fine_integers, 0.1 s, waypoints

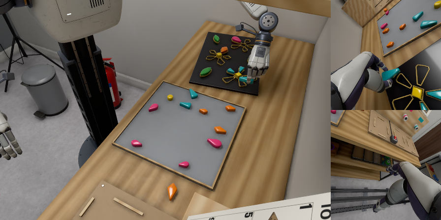R 190 -370 85, 0 0 -100, 100 0 0, 96, tips 15 -12 123, 21 106 124, 4 106 125, -13 107 122, -28 104 102. L 439 502 67, 0 0 -100, -56 83 0, 12, tips 15 -28 124, 15 -66 125, 7 -45 64, -10 -41 58, -21 -41 52. Base. Camera 876 -247 724, -56 40 -73, 60 80 -2
18990,-36981,8516,22214,22211,15,9600,1495,-1204,12306,2111,10566,12424,395,10634,12532,-1254,10670,12162,-2815,10437,10222,43877,50221,6716,9145,-30041,14,1227,1478,-2821,12402,1495,-6643,12513,664,-4453,6430,-957,-4125,5783,-2129,-4135,5215,0,0,0

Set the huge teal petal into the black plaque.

19015,-36966,8529,22213,22208,3,9600,1492,-1200,12307,2112,10562,12425,393,10631,12533,-1256,10666,12164,-2815,10434,10224,42279,54647,5914,10507,-29564,-40,0,1531,-3556,12223,1600,-5875,12341,664,-4451,6342,-1059,-4206,5692,-2100,-4077,5257,5,-14,-1
